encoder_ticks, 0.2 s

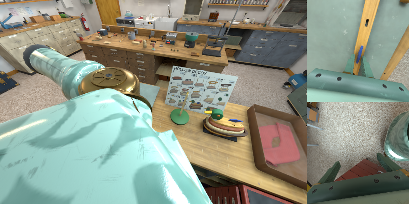R joints -39 0 8 104 19 -101 36, 16 -340 735, -37 -26 -89, 9 94 -31, 110. L joints 87 130 -142 87 112 -39 -79, -70 641 880, -1 0 -100, -61 -79 0, 20. Torso joints 448. Base. Head 69 48. Camera 61 74 1483, 24 62 -75, 93 -36 0
1607,2047,2141,3235,2261,902,2463,110,3036,3523,427,3033,3318,1600,1154,20,448,0,0,2048,2835,2599

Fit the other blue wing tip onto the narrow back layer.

1607,2047,2141,3235,2261,902,2463,110,3036,3523,426,3034,3317,1602,1154,0,448,0,0,2048,2834,2599
